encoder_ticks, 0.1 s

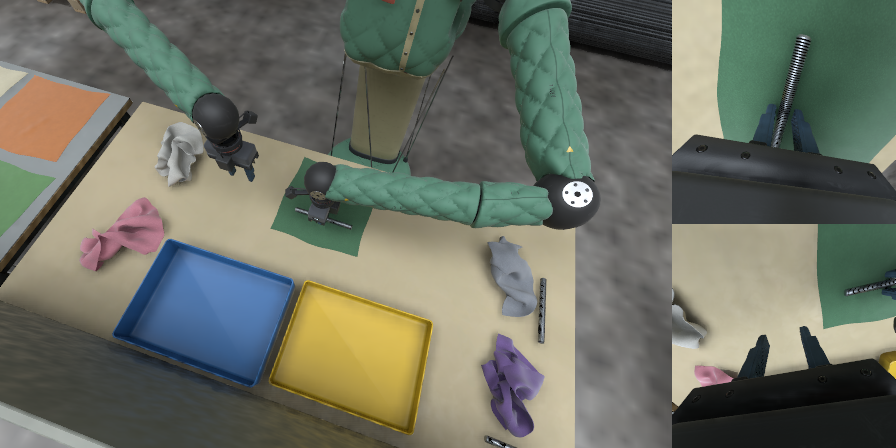R joints 90 60 -101 123 83 -81 64, 637 -270 145, 0 0 -100, 1 100 0, 44. L joints 76 26 -98 110 73 -81 -4, 630 -42 17, -1 0 -100, -100 1 1, 24. Torso joints 719. Base. Camera 988 84 847, -39 -9 -92, -31 95 4
3070,2729,904,3448,2996,1128,2777,44,2911,2345,929,3301,2878,1126,2001,24,719,0,0,2048

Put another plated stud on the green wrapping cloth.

3071,2729,904,3449,2996,1127,2778,44,2934,2356,949,3325,2901,1100,2009,27,719,0,0,2048
